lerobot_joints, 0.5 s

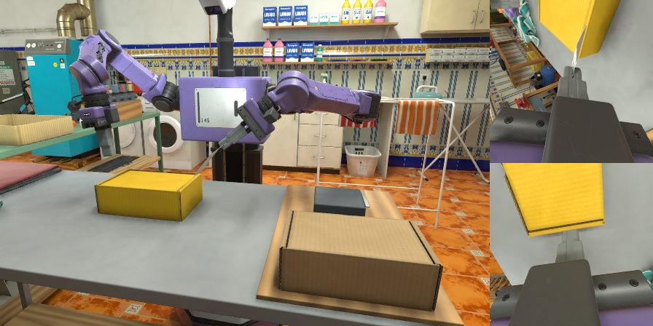R joints 138 29 37 88 -16 -81 -39, 549 -185 958, -1 14 -99, 100 3 0, 0. L joints 85 64 104 105 -41 -67 -121, 535 140 993, 22 -76 -61, -1 63 -78, 0. Torso joints 654. Base. Camera 1299 374 1166, -94 -22 -27, -23 97 0
{"right_j1.pos": 137.8, "right_j2.pos": 28.6, "right_j3.pos": 36.6, "right_j4.pos": 88.3, "right_j5.pos": -15.7, "right_j6.pos": -80.6, "right_j7.pos": -38.7, "right_grip.pos": 0, "left_j1.pos": 85.2, "left_j2.pos": 63.9, "left_j3.pos": 103.9, "left_j4.pos": 105.5, "left_j5.pos": -40.6, "left_j6.pos": -66.5, "left_j7.pos": -120.8, "left_grip.pos": 0, "t1.pos": 654.3, "forward.pos": 0.0, "left.pos": 0.0, "turn_left.pos": 0.0}

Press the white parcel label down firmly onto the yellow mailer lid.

{"right_j1.pos": 137.9, "right_j2.pos": 28.5, "right_j3.pos": 36.5, "right_j4.pos": 88.1, "right_j5.pos": -15.4, "right_j6.pos": -80.8, "right_j7.pos": -38.8, "right_grip.pos": 0, "left_j1.pos": 86.9, "left_j2.pos": 47.1, "left_j3.pos": 99.4, "left_j4.pos": 106.4, "left_j5.pos": -58.7, "left_j6.pos": -52.5, "left_j7.pos": -106.2, "left_grip.pos": 0, "t1.pos": 653.0, "forward.pos": 0.0, "left.pos": 0.0, "turn_left.pos": 0.0}
